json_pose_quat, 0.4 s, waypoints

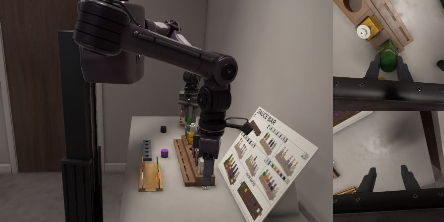R 386 -377 1057, 0 0 -100, -15 -99 0, 50. L 326 275 1003, 1 0 -100, -85 53 0, 31. Base. Camera 336 -1091 1432, -9 96 -27, 99 10 3
{"right": {"position": [0.386, -0.377, 1.057], "rotation": [0.001, 0.997, -0.075, -0.001], "gripper": 0.050}, "left": {"position": [0.326, 0.275, 1.003], "rotation": [0.003, -0.486, 0.874, 0.000], "gripper": 0.031}, "base": [0.000, 0.000, 0.000]}

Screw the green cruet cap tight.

{"left": {"position": [0.326, 0.275, 1.002], "rotation": [0.002, -0.502, 0.865, 0.000], "gripper": 0.041}}
